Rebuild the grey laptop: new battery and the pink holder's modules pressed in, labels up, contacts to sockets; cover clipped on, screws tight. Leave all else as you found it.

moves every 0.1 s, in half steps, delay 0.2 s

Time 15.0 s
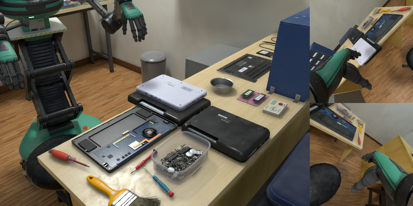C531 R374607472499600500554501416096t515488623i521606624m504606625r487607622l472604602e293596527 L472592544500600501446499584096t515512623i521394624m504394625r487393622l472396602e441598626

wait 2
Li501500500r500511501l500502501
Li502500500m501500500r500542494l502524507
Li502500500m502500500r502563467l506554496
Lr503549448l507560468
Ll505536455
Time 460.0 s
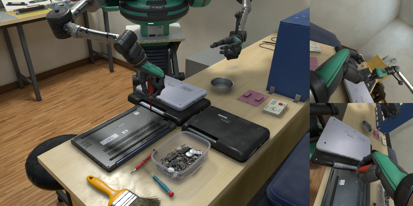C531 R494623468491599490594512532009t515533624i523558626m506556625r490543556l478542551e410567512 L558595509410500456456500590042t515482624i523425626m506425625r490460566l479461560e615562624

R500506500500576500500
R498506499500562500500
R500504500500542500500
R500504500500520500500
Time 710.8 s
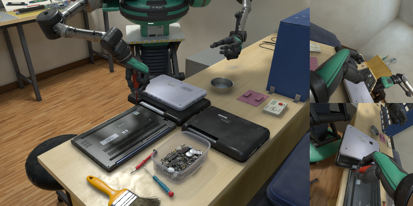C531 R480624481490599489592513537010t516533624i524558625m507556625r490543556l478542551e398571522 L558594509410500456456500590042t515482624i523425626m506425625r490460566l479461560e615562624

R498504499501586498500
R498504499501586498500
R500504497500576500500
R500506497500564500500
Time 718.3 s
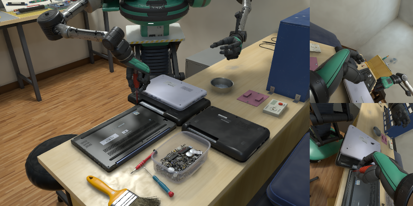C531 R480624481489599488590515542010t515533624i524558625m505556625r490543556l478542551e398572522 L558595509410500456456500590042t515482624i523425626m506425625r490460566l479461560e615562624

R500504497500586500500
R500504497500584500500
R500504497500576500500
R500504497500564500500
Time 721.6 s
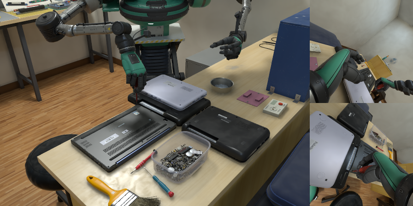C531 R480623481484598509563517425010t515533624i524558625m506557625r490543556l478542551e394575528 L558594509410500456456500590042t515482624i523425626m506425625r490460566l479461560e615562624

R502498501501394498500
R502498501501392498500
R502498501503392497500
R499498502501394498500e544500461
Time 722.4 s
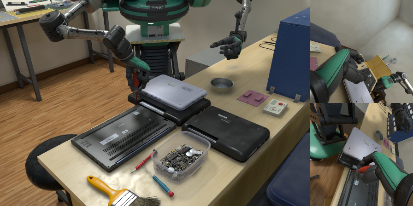C531 R480622481492599486577515562010t515533624i524558625m506557625r490543556l478542551e402573520 L558594508410500456456500590042t515482624i523425626m506425625r490460566l479461560e615562624

R496502499502394501500e552482465
R497502500502400501500e542458464
R497500500500436503500
R498498499499476502500
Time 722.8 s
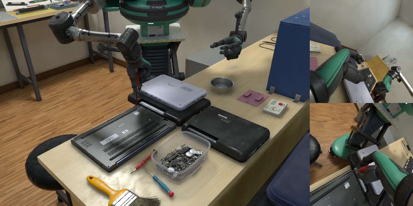C531 R480623481504599485511514598010t515533624i524558625m506557625r490543556l478542551e413572512 L558595508410500456456500590042t515482624i523425626m506425625r490460566l479461560e615562624

hold
hold
R499500504
R501502506
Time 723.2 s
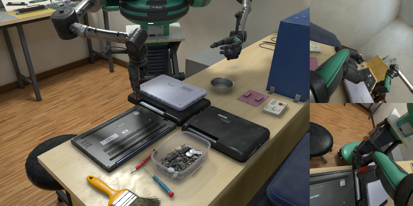C531 R480623481508599487483515597010t515533624i524558625m506557625r490543556l478542551e416567509 L558595508410500456456500590042t515482624i523425626m506425625r490460566l479461560e615562624

R499504504
R499506502
hold
hold
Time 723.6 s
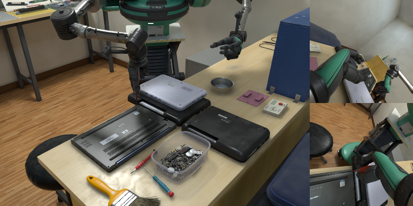C531 R480623481508599486483515597010t515533624i524558625m506557625r490543556l478542551e416568509 L558595508410500456456500590042t515482624i523425626m506425625r490460566l479461560e615562624

hold
R502502501
R503502500
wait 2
Rt503516495m499496499
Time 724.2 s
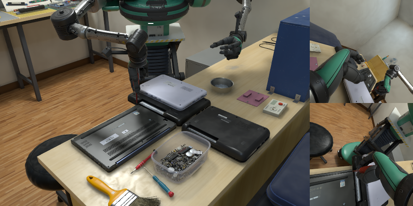C531 R480624481508599486483515597010t515533624i524558625m506557625r490543556l478542551e416568509 L558594509410500456456500590042t515482624i523425626m506425625r490460566l479461560e615562624

hold
R502502501500502500500
R502502501500514500500
R502502501500528500500
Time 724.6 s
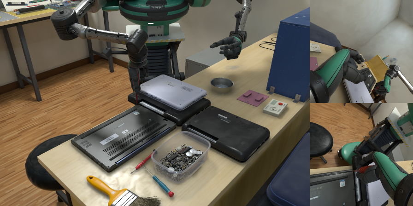C531 R480624481507599486483515597009t516533624i524558625m506556625r490543556l478542551e416568509 L558595509410500456456500590042t515482624i523425626m506425625r490460566l479461560e615562624

R501504498501542498500
R501504498501556498500
R500502500500572500500
R500504500500586500500
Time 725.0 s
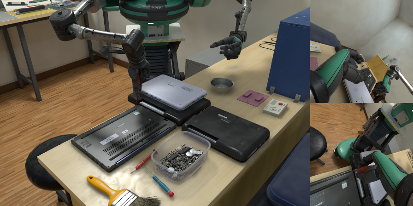C531 R481624481504599485506515599009t516533624i524558625m505556625r490543556l478542551e415569510 L558594509410500456456500590042t515482624i523425626m506425625r490460566l479461560e615562624

R501504498500590500500
R501504498501584498500
R500504500501570498500
R498504499501554498500
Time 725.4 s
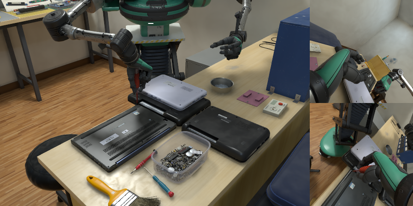C531 R481624481494599485561515578009t516533624i524558625m505556625r490543556l478542551e407571515 L558594509410500456456500590042t515482624i523425626m506425625r490460566l479461560e615562624

R500504500500532500500
R499504502
hold
hold
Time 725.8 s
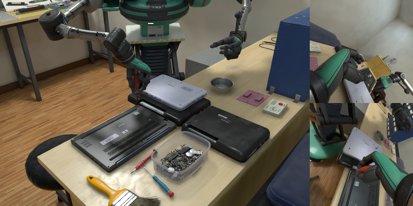C531 R481624481490599488582515555009t516533624i524558625m505556625r490543556l478542551e401571520 L558595509410500456456500590042t515482624i523425626m506425625r490460566l479461560e615562624

R497504500500502500500
R497504500500514500500
R498504499502530501500t501516495
R497504497503546500500
R497504497500558500500
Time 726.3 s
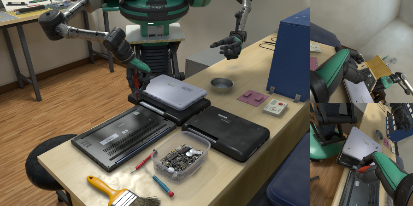C531 R480624481490599488585515551009t516533624i524558625m505556625r490543556l478542551e400571521 L558595509410500456456500590042t515482624i523425626m506425625r490460566l479461560e615562624

R497506497500572500500
R497506497502584501500
R497504497502586501500
R497504497500582500500
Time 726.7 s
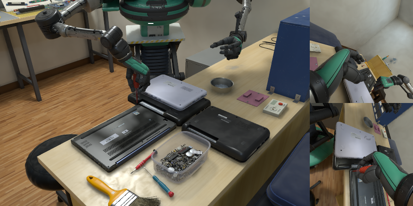C531 R480624480486599493598515514009t515533624i524558625m505556625r490543556l478542551e395571525 L558594509410500456456500590042t515482624i523425626m506425625r490460566l479461560e615562624

R497504497500570500500
R498504499500556500500
R497504500500532500500
R499504502500512500500
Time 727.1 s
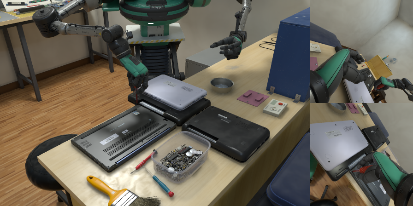C531 R480624480485599502590515458009t515533624i524558625m505556625r490543556l478542551e392571529 L558595509410500456456500590042t515482624i523425626m506425625r490460566l479461560e615562624

hold
hold
R497504500502502501500
R497504500502516501500
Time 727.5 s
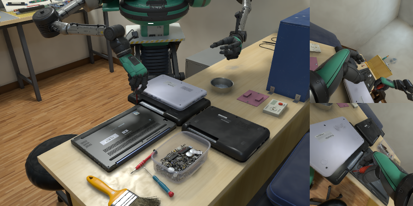C531 R480624480485599504583515446009t515533624i524558625m505556625r490543556l478542551e392571529 L558594509410500456456500590042t515482624i523425626m506425625r490460566l479461560e615562624

R497504500500530500500
R497506500500546500500
R496504499500558503500
R497504500500572503500
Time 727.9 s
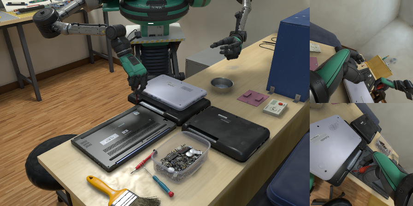C531 R480624480486599506574515434009t515533624i524558625m505556625r490543556l478542551e392572529 L558595509410500456456500590042t515482624i523425626m506425625r490460566l479461560e615562624

R497506500500580500500m501496498
R496504502500584500500
R496504502500584500500
R496504502499574502500
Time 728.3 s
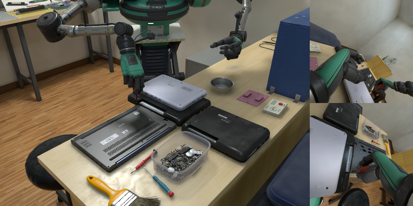C531 R479624480491599513531515406009t515533624i524558625m506556625r490543556l478542551e395576528 L558594509410500456456500590042t515482624i523425626m506425625r490460566l479461560e615562624

R499504502500558503500
R499504502502532501500
R499504502500512500500
hold
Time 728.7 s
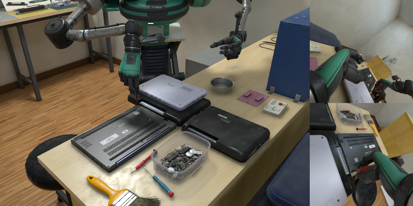C531 R479624481498599515485515402010t515533624i524558625m506557625r490543556l478542551e402582525 L558594509410500456456500590042t515482624i523425626m506425625r490460566l479461560e615562624

hold
R500496500
R500490500502492501500
R501490498502456501500
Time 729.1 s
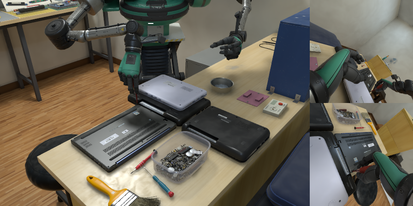C531 R479624481498599515482514403010t515533624i524558625m506557625r490543556l478542551e403582524 L558594509410500456456500590042t515482624i523425626m506425625r490460566l479461560e615562624

R503494500500418500500
R503498500500398500500e448460523
R504498501500394500500
R504498501500394500500
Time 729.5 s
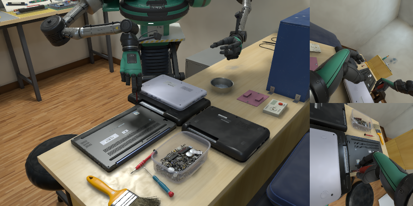C531 R479623481492599514521515403010t515533624i524558625m506557625r490543556l478542551e399579526 L558594508410500456456500590042t515482624i523425626m506425625r490460566l479461560e615562624

R503498503498392499500
R503498503498392499500
R503498503500394497500
R500498503501394498500
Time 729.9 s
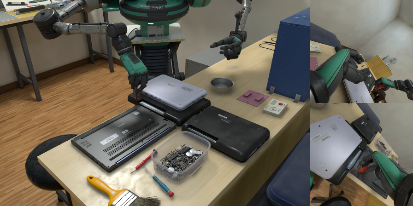C531 R480623481483599504583516446010t515533624i524558625m506557625r490543556l478542551e392573529 L558594508410500456456500590042t515482624i523425626m506425625r490460566l479461560e615562624

R500498503500392497500
R500498503500392497500t503516495i498491497m499495498
R500498503500392500500e543502460
R500498503500394500500
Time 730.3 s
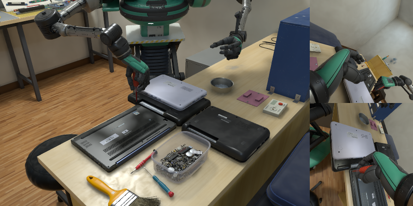C531 R480623481487599491597515519010t515533624i524558625m506557625r490543556l478542551e395572526 L558595508410500456456500590042t515482624i523425626m506425625r490460566l479461560e615562624

R497500503500394500500
R497500503500394500500
R497500500500392500500e556490463
R497500500502392501500
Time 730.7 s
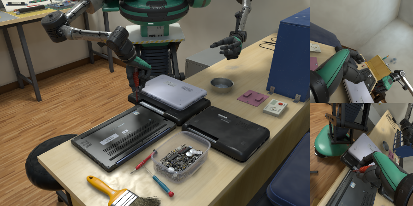C531 R480623481498599484556515582009t516533624i524559625m505556625r490543556l478542551e404573518 L558594508410500456456500590042t515482624i523425626m506425625r490460566l479461560e615562624

R497500500502400501500e545472467
R497502500502438501500
R498500499499476502500
hold
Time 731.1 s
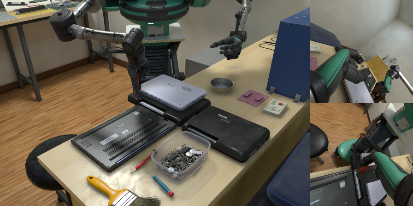C531 R480623482510599487487514598009t516533624i524559625m505556625r490543556l478542551e414570511 L558595508410500456456500590042t515482624i523425626m506425625r490460566l479461560e615562624

hold
R497500500
R497502497
R497504497
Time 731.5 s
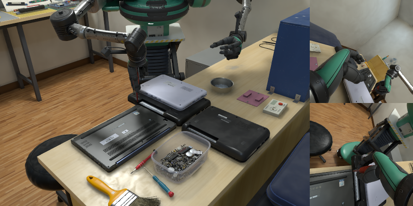C531 R480623481510599487483515597009t516533624i524559625m505556625r490543556l478542551e416568510 L558594509410500456456500590042t515482624i523425626m506425625r490460566l479461560e615562624

R498506499t501515495
hold
hold
hold
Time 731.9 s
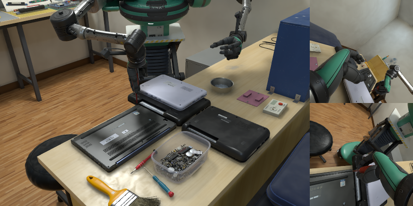C531 R480624481510599487483515597009t516533624i524559625m505556625r490543556l478542551e416569510 L558594508410500456456500590042t515482624i523425626m506425625r490460566l479461560e615562624

R500500503
hold
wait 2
R500500500500508500500
R500502500500522500500
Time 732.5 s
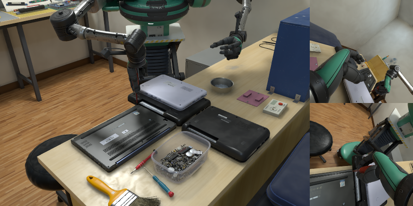C531 R480624481510599487483515597009t516533624i524559625m505556625r490543556l478542551e415569510 L558595508410500456456500590042t515482624i523425626m506425625r490460566l479461560e615562624

R501502498500536500500
R501502498500548500500
R500504500500564500500
R500504500500580500500
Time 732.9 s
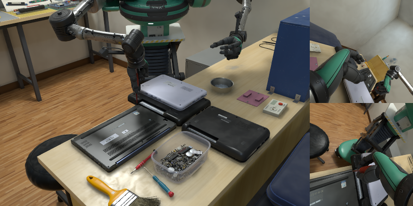C531 R480624481508599486497515599009t516533624i524559625m505556625r490543556l478542551e414569511 L558594509410500456456500590042t515482624i523425626m506425625r490460566l479461560e615562624

R500504500500588500500
R500504500500586500500
R500504500498576499500
R500504500498562499500
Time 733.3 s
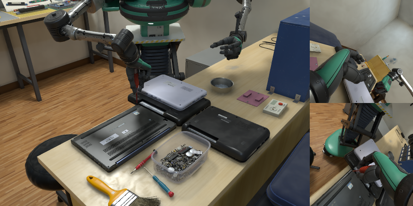C531 R480624481499599484548515586009t516533624i524559625m505556625r490543556l478542551e407571516 L558595509410500456456500590042t515482624i523425626m506425625r490460566l479461560e615562624

R500504500501544498500
hold
hold
R499504502500500500500
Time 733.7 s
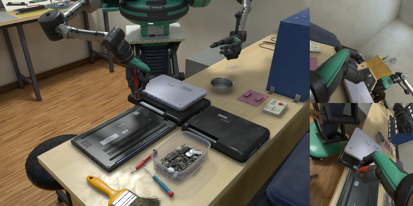C531 R480624481492599486581515556009t515533624i524558625m505556625r490543556l478542551e400572521 L558594509410500456456500590042t515482624i523425626m506425625r490460566l479461560e615562624

hold
hold
R500504500500508500500
R500504500500522500500
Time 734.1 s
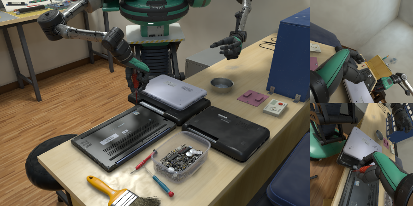C531 R480624481492599486583515554009t515533624i524558625m505556625r490543556l478542551e399572521 L558595509410500456456500590042t515482624i523425626m506425625r490460566l479461560e615562624

R500504500500536500500
R501504498500550500500
R501504498500566500500
R500504497500578500500
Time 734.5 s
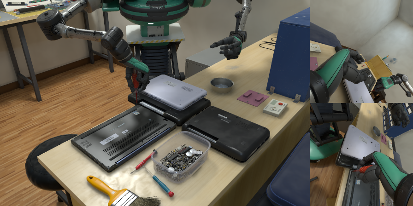C531 R480624481490599487590515541009t515533624i524558625m505556625r490543556l478542551e397572523 L558594509410500456456500590042t515482624i523425626m506425625r490460566l479461560e615562624

R501504498500584500500
R501504498500584500500
R500504497500576500500
R501506498500564500500
